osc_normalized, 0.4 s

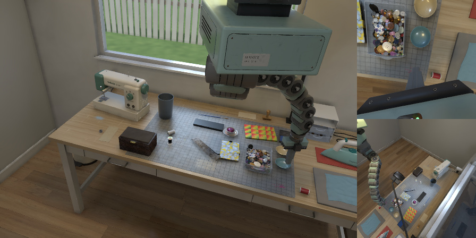R 410 -455 135, 0 0 -100, 0 -100 0, 0. Base. Camera -614 208 1060, 84 -7 -55, -6 -100 4

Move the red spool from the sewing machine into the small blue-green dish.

[0.000, 0.000, 0.000, 0.000, 0.000, 0.000, 0.97, -0.033, -0.105, 0.031]
